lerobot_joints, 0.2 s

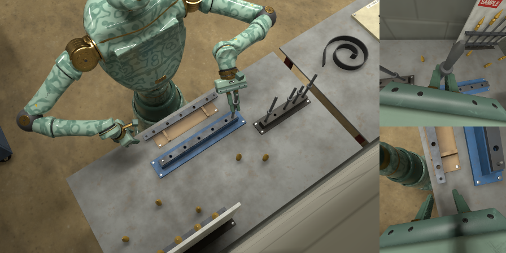R joints 29 72 -48 134 98 -83 -12, 299 -238 89, 0 34 -94, 100 0 0, 47. L joints 74 48 -66 130 70 -93 86, 504 140 286, 73 -25 -64, -32 -95 0, 11. Torso joints 388. Base. Camera 868 -253 1394, -33 17 -93, 55 83 -4
{"right_j1.pos": 29.0, "right_j2.pos": 72.1, "right_j3.pos": -47.7, "right_j4.pos": 134.3, "right_j5.pos": 98.1, "right_j6.pos": -82.7, "right_j7.pos": -12.5, "right_grip.pos": 43, "left_j1.pos": 74.0, "left_j2.pos": 48.4, "left_j3.pos": -65.6, "left_j4.pos": 130.2, "left_j5.pos": 70.2, "left_j6.pos": -93.3, "left_j7.pos": 86.0, "left_grip.pos": 10, "t1.pos": 387.6, "forward.pos": 0.0, "left.pos": 0.0, "turn_left.pos": 0.0}

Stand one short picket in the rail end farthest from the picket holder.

{"right_j1.pos": 28.9, "right_j2.pos": 72.2, "right_j3.pos": -47.7, "right_j4.pos": 134.3, "right_j5.pos": 98.1, "right_j6.pos": -82.6, "right_j7.pos": -12.5, "right_grip.pos": 43, "left_j1.pos": 76.3, "left_j2.pos": 39.3, "left_j3.pos": -67.6, "left_j4.pos": 128.2, "left_j5.pos": 71.0, "left_j6.pos": -97.5, "left_j7.pos": 89.0, "left_grip.pos": 0, "t1.pos": 387.6, "forward.pos": 0.0, "left.pos": 0.0, "turn_left.pos": 0.0}
